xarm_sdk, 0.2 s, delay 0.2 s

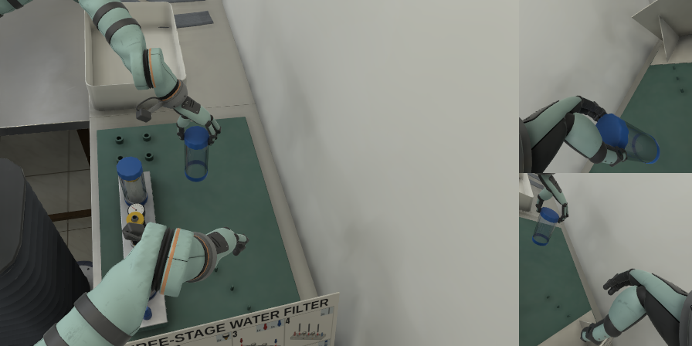R 537 -280 360, 0 0 -100, 89 46 0, 66, tips 13 0 105, 18 79 105, 3 78 105. L 562 59 266, 0 0 -100, -95 30 0, 51, tips 13 -7 105, 18 -70 105, 4 -70 106. Base. Camera 462 -525 985, 25 53 -81, 96 -24 14
right.set_servo_cartesian([536.8, -280.2, 360.4, -179.9, -0.2, 117.1])
right.set_gripper_position(698)
right.move_thumb(12.5, -0.1, 104.5)
right.move_index(17.9, 79.0, 105.4)
right.move_middle(3.4, 78.4, 105.2)
left.set_servo_cartesian([562.2, 58.5, 265.8, -180.0, -0.1, -107.5])
left.set_gripper_position(533)
left.move_thumb(12.8, -7.0, 104.7)
left.move_index(18.0, -69.9, 105.4)
left.move_middle(3.6, -70.3, 105.5)
base.move(0.0, 0.0, 0.0)

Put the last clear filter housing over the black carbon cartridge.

right.set_servo_cartesian([536.5, -280.3, 360.6, -180.0, -0.2, 117.1])
right.set_gripper_position(701)
right.move_thumb(12.6, -0.9, 104.4)
right.move_index(17.9, 79.2, 105.3)
right.move_middle(3.3, 79.0, 105.2)
left.set_servo_cartesian([493.5, -0.6, 307.5, -180.3, -0.2, -107.5])
left.set_gripper_position(380)
left.move_thumb(13.8, -29.0, 101.6)
left.move_index(17.6, -55.6, 103.6)
left.move_middle(3.7, -61.3, 104.1)
base.move(0.0, -0.1, 0.0)
